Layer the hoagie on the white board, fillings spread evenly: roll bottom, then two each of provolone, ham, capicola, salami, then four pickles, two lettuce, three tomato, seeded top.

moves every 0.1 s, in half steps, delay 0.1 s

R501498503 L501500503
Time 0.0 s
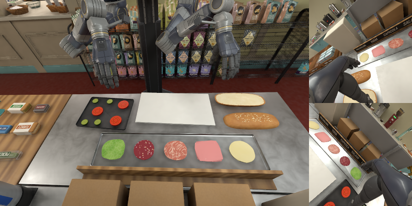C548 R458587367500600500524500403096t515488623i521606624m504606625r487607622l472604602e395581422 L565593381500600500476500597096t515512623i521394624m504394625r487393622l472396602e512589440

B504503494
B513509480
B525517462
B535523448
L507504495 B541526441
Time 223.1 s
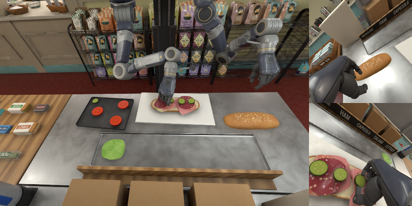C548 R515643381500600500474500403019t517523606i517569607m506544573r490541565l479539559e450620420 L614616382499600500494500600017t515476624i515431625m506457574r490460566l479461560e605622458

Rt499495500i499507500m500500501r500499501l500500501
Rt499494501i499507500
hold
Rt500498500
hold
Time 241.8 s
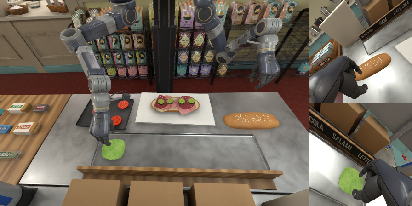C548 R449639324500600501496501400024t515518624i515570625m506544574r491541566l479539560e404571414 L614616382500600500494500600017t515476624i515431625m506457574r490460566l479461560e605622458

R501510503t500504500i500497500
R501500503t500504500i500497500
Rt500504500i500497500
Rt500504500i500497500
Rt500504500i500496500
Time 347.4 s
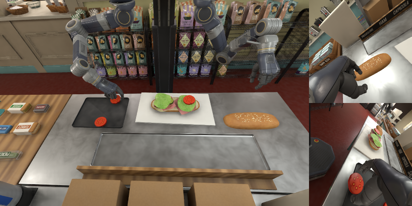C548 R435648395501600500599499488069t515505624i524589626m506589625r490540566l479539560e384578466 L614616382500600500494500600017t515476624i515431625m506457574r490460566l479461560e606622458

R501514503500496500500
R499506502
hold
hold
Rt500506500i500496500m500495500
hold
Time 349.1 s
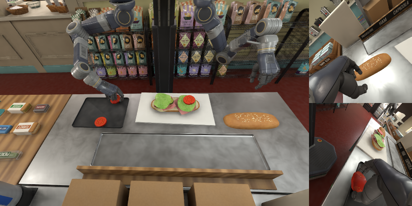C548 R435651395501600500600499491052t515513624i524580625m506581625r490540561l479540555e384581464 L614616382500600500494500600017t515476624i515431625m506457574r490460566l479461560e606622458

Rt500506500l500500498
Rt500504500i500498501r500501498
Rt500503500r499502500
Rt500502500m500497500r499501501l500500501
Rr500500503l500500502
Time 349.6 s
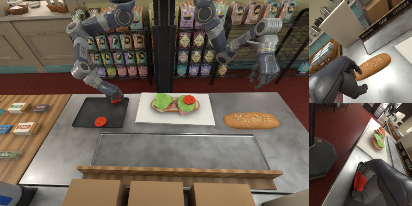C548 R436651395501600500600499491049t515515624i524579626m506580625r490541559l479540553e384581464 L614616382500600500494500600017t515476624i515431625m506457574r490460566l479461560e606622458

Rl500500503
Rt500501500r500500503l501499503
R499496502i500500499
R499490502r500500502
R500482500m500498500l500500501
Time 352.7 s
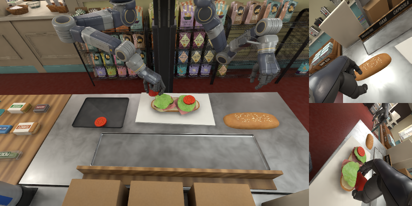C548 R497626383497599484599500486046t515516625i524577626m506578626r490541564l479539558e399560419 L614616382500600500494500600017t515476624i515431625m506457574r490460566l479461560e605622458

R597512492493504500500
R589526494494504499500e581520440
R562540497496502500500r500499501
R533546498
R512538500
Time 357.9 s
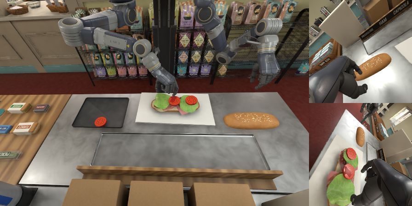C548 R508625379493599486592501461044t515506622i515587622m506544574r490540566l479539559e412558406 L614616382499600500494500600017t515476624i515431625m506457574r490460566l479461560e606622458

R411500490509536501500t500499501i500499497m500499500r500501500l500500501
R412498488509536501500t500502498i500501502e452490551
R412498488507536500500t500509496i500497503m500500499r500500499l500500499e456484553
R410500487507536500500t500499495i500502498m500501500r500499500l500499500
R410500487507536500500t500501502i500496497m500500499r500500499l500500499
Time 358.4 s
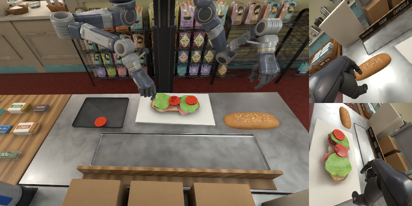C548 R481625375491600497571505430032t515515620i515580622m506544573r490540565l478539559e395556424 L614616382499600500494500600017t515476624i515431625m506457574r490460566l479461560e606622458

R412500488507536500500t501506501i501492496m500500497r500500497l500500498e467492553
R412498488507536500500t500496498i500504499m500500501r500500501l501500500e473490551
R410498487509534501500t499495496e477490547
R410498487509534501500t498492497r500500502l500500502e482490543
R410500487507536500500t499497499l500500501e482490543
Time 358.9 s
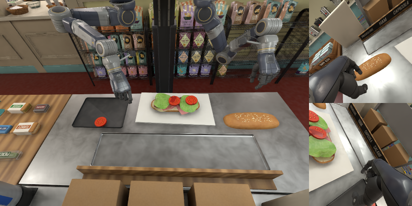C548 R456624371492599508544510411040t515509618i515585619m506544574r490540566l479539559e388554438 L614616382500600500494500600017t515476624i515431625m506457574r490460566l479461560e606622458

R412500488507536500500e488492537
R412500488507536500500e491492532
R412508488507536500500e490502529
R416520489507534500500e493506519
R432544491507534500500e498514503
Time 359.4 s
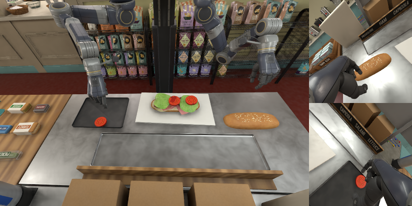C548 R435626369497599516515516402042t515508618i515586619m506544574r490540566l479539560e385553446 L614616382500600500494500600017t515476624i515431625m506457574r490460566l479461560e606622458

R448562493507534500500
R467572497504520500500
R480572498502506501500
R490560501
R496544502e503522490
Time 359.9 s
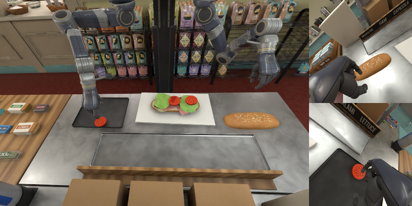C548 R424645367501598521497521402042t515508618i515586619m506544574r490540566l479539560e385563446 L614616382500600500494500600017t515476624i515431625m506457574r490460566l479461560e606622458

R501528503 Le496498500
R502514501
R502506508
R503502518
R506500529
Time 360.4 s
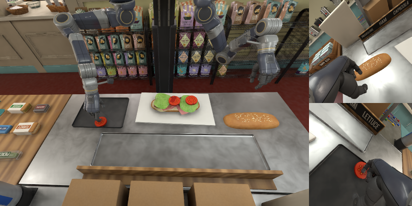C548 R424649368501598520497520402042t515508618i515586618m506544574r490540566l479539560e385565446 L614616382499600500494500600017t515476624i515431625m506457574r490460566l479461560e605622458

R507500532
R505502524
hold
hold
hold
R505500524i500500501
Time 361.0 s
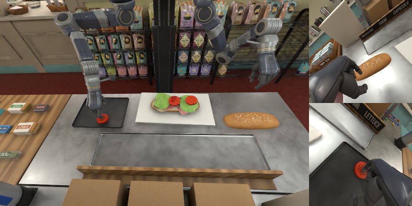C548 R425649372501598520497520402042t515508618i515586618m506544574r490540566l479539560e384565449 L614616382499600500494500600017t515476624i515431625m506457574r490460566l479461560e605622458

R509500544
R511500553
R511502553
R512502551i500499500
R510502550e496498530
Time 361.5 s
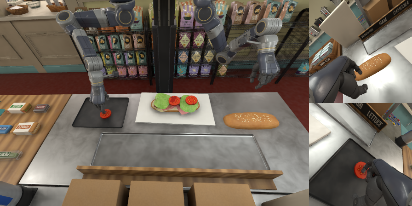C548 R427649382501598520497520402042t515508618i515587619m506544574r490540566l479539560e383565456 L614616382500600500494500600017t515476624i515431625m506457574r490460566l479461560e605622458

R510502547e497498529
R508502542e499496522
R507502532i501499500
R505500524
R502494513
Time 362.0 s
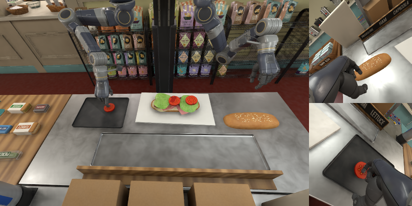C548 R430649393501598520497520402042t515508618i515586619m506544574r490540566l479539560e382565464 L614616382500600500494500600017t515476624i515431625m506457574r490460566l479461560e605622458

R501488503500500500500
R500482488491500499500
R499478478484500500500i500501500
R498484471478500501500
R498494467478500501500
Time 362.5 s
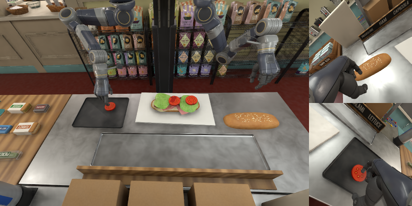C548 R430646391501599514497514401041t514508618i516585619m506544574r490540566l479539560e382565466 L614616382500600500494500600017t515476624i515431625m506457574r490460566l479461560e606622458

R499500469483500502500
R499504478486500501500
R501504491
hold
hold
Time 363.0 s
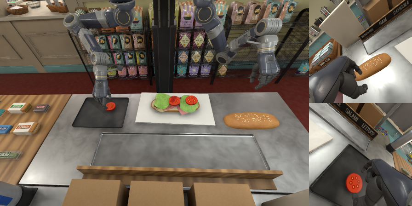C548 R430646383500600500497500400042t514508618i516586619m506544574r490540566l479539560e382572469 L614616382500600500494500600017t515476624i515431625m506457574r490460566l479461560e606622458

hold
hold
R502500501
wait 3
R500510500
R501522498
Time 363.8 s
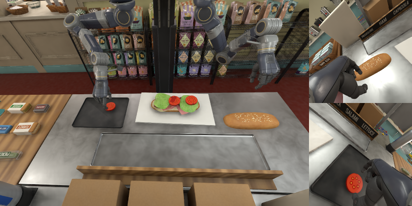C548 R430646383500600500497500400042t514508618i516586619m506544574r490540566l479539560e383573468 L614616382500600500494500600017t515476624i515431625m506457574r490460566l479461560e605622458

R501528498503500499500e502514489
R500528500e502510489
R499522502
R501512503
R500510504t501500500
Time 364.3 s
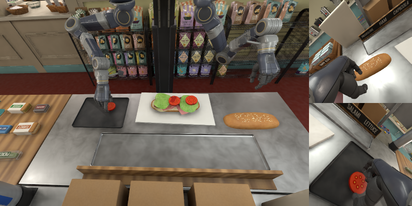C548 R430652382500600501497501400042t514508618i515585618m506544574r490540566l479539560e383576467 L614616382500600500494500600017t515476624i515431625m506457574r490460566l479461560e605622458

hold
hold
R501514503t501504493i500494493
R501518503
R499520502t501505493i500494493
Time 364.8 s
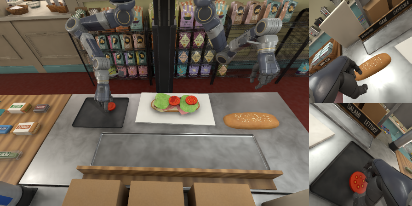C548 R430653383500600501497501400038t514510614i515583614m506544574r490540566l479539560e383577467 L614616382499600500494500600017t515476624i515431625m506457574r490460566l479461560e605622458

R498514503t501504497i500497498
R498512503t501506500i501493500m500500499r500500499l500500499
R498512503t501510499i502488498m500500497r500500497l500500497
Rt501513498i502485497l501500497
R498512503504500500500m500500497r500500497
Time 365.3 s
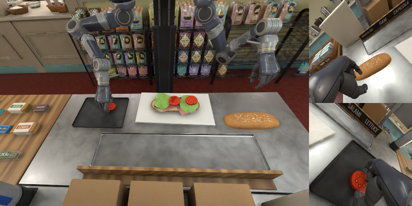C548 R430655382500600501497501400031t515515609i516577609m506544572r490540563l479539557e384579467 L614616382499600500494500600017t515476624i515431625m506457574r490460566l479461560e605622458

R497506501516500500500t501512498i501490497m500500497r500500497l501501497
R497500501531500499500t502510497i502491497m500500497
R498494499538500499500t501507497i501494498m500500497r500500497
R500492500539500500500t501504498i500497500m500500497r500500497l500500498
R500492507533500498500i500497500m500500497l500500498
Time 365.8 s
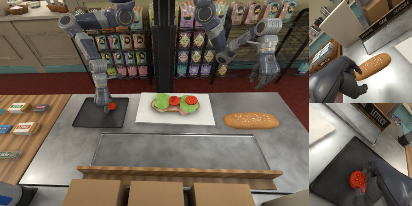C548 R430654382501597522497522403026t516518607i517575607m506544568r490540560l479540554e383569455 L614616382500600500494500600017t515476624i515431625m506457574r490460566l479461560e605622458

R501492514524500498500t500503499i500498500m500501498r499501499l500501499
R501494526517500498500t500502499m500501500r499502500e503484488
R501496535512500500500i500498500m500500502r500501502l500500502e500486500
R501498538t500501500i500499500m500499503r500500503l500499503e497490512
R501500535m500499504r500500503
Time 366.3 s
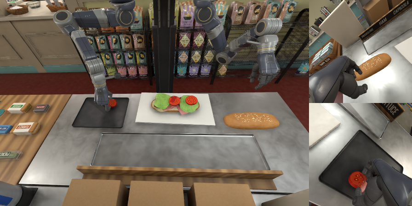C548 R430652389501592539497539408026t516519606i516575607m506544567r490541560l479540554e384563448 L614616382500600500494500600017t515476624i515431625m506457574r490460566l479461560e606622458

R501500531r500500503l500499502
R500500523m500500503l501500502
R500500516r500500502
R501500510t500500499m500500502
Ri500499500l500500501
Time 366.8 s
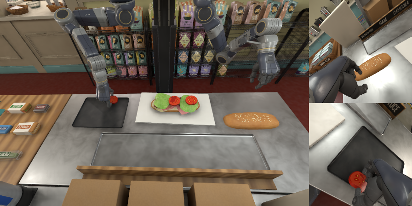C548 R431652395502592539497539408027t516518607i516576607m506544571r490541563l479540557e383562453 L614616382500600500494500600017t515476624i515431625m506457574r490460566l479461560e605622458

Rm500500501r500499501
hold
Rm500500501
Rt500501500l500500501
R500500504488500500500t500499503i500501503r500500501
R500498507476500502500t499495508i499504508m500500501
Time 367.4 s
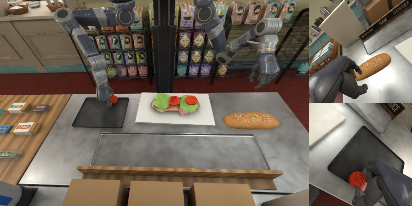C548 R431652395502592540497540408027t516518606i516576608m506544573r490540565l479540558e383562453 L614616382500600500494500600017t515476624i515431625m506457574r490460566l479461560e605622458

R502494508474500501500t499490511i500505509r500500501
R501494505477500500500i499508509m500500501
R500496504484500500500t499494505i499509506e500512532
R501496503488500500500t499498502i500510504
R499496502490500501500i500509502
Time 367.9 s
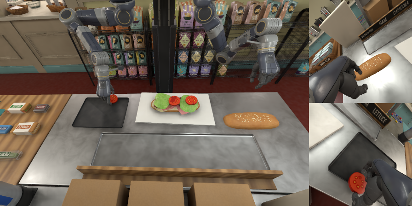C548 R431650395501598520497520402040t515507618i515581619m506543574r490540566l478540559e382565465 L614616383499600500494500600017t515476624i515431625m506457574r490460566l479461560e605622458

R500494500490500501500t500501500i500507501
R501486503486500501500
R501478503481500501500i500498499
R501472503481500501500i500496499
R501472503486500501500i500496499
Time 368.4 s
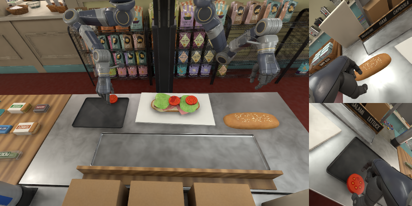C548 R431647395500600507497507400045t515507619i515590621m506543574r490540566l478540559e382568474 L614616382500600500494500600017t515476624i515431625m506457574r490460566l479461560e605622458

R501482503493500500500i500498499
hold
hold
hold
R499498502
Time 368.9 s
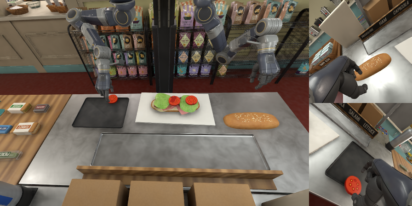C548 R431644395499600501497501400042t515507619i515586619m506543574r490540566l478540559e383569479 L614616382500600500494500600017t515476624i515431625m506457574r490460566l479461560e605622458

Rt501498501i501503502m500500504
Rt501493504i503509505m499502521
Rt498486505i505512506m499523542
Rt497485504i507515503m500555545
Rt500489501m501553529
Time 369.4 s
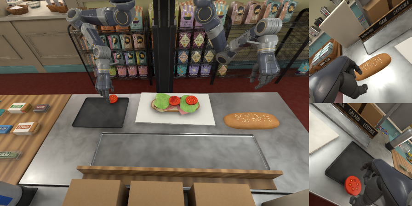C548 R431644395499600501497501400064t514497623i519598625m505554608r490540566l478540559e383569479 L614616382500600500494500600017t515476624i515431625m506457574r490460566l479461560e605622458

Rt502494499m501536509
Rm501518499
hold
Rt500499500
hold
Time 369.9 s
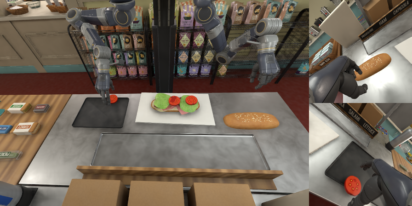C548 R431644395499600501497501400096t515488623i523605624m506606625r490540566l478540559e383569479 L614616382500600500494500600017t515476624i515431625m506457574r490460566l479461560e605622458

Re504522514
Re512548523
Re516558528
Re517554526
R501500503500484500500t500507501i501490501m500491500e508518518
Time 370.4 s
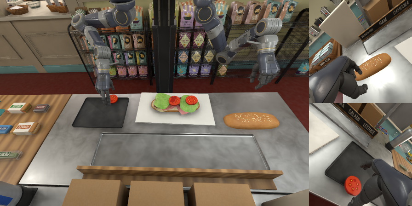C548 R431644395499600501497501400096t515488623i523605624m506606625r490540566l478540559e385577483 L614616382500600500494500600017t515476624i515431625m506457574r490460566l479461560e605622458

R502502504501452498500t500512501i501485501m500487500
R501500503501436498500t500514501i500487500m500487500
R498498499498442499500t500505501i499500500m500498501
R498498499498450499500t500515501i499495501m500493501r500500499l500500499e492408449
R497498501499454502500t500502500i500498500m500498500r500500501l500499501e498462471
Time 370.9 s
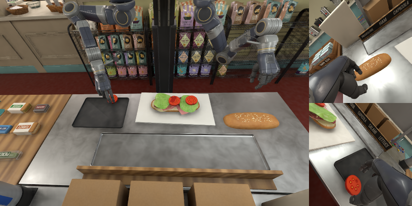C548 R431644395500600501544501410076t515502625i523593626m506594626r490540566l478540559e382557476 L614616382500600500494500600017t515476624i515431625m506457574r490460566l479461560e606622458

R499498502499452502500t500513500i500491500m500492499r500500499l501500499
R501498503498440499500t501522497i500487499m500488498r500500497l501500497e503578515
R502498501499428497500t500497499i500502499m500499500r500500501l500500501e504600505
R501498503501420498500i501506500m500504501r500500502l500500502
R502500501500418500500r500500502l500500502
